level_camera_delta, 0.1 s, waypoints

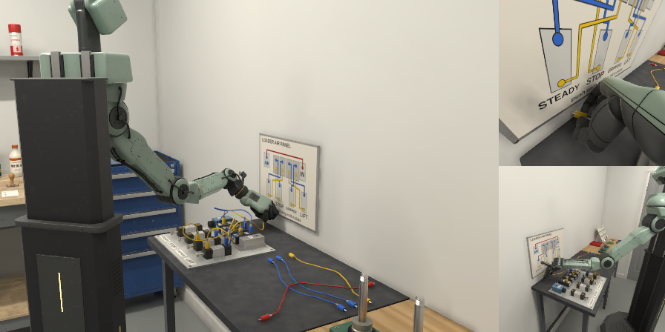R 76 623 2001, 26 87 41, 85 0 -53, 0, tips 23 42 128, 24 70 130, 8 53 77, -14 50 69. Base. Camera 651, 0 19 98, 100 0 0

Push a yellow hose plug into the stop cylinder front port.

R501496501500500501499t501505498i501495498m500500499r500500500 B500500501
